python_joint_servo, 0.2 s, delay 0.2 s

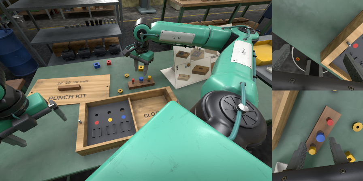R joints 96 80 -91 122 -86 94 -58, 449 -412 924, -1 1 -100, 99 16 0, 46. L joints 93 28 -80 122 98 -98 95, 420 52 967, 0 0 -100, 0 -100 0, 110. Torso joints 538. Base. Head -44 49. Camera 111 -56 1327, 48 -45 -75, -69 -73 0
right.servo_j([1.679, 1.400, -1.586, 2.121, -1.503, 1.638, -1.004])
right.gripper.move(0.046)
left.servo_j([1.625, 0.486, -1.398, 2.137, 1.718, -1.712, 1.665])
left.gripper.move(0.110)
torso.move(0.538)
base.move(0.000, 0.000, 0.000)
head.move(-0.759, 0.851)

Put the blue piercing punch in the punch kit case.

right.servo_j([1.668, 1.419, -1.583, 2.117, -1.511, 1.641, -0.882])
head.move(-0.757, 0.850)
